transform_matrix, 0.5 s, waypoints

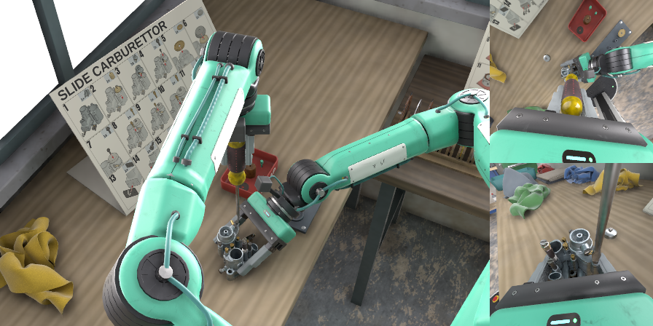R 561 -60 20, 28 84 -47, 95 -31 0, 75. L 579 -104 259, -4 4 -100, -79 -61 0, 31. Base. Camera 139 433 1053, 40 -51 -76, -79 -61 -1
right matrix: 0.144 0.950 0.276 0.561 0.448 -0.311 0.838 -0.060 0.882 0.002 -0.471 0.020; gripper: 0.075
left matrix: 0.612 -0.790 -0.035 0.579 -0.789 -0.613 0.045 -0.104 -0.057 0.001 -0.998 0.259; gripper: 0.031
base: 0.000 0.000 0.000

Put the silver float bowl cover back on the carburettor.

right matrix: 0.137 0.951 0.278 0.561 0.453 -0.310 0.836 -0.060 0.881 0.011 -0.473 0.019; gripper: 0.065
left matrix: 0.742 -0.669 -0.038 0.581 -0.668 -0.743 0.034 -0.101 -0.051 0.000 -0.999 0.257; gripper: 0.000
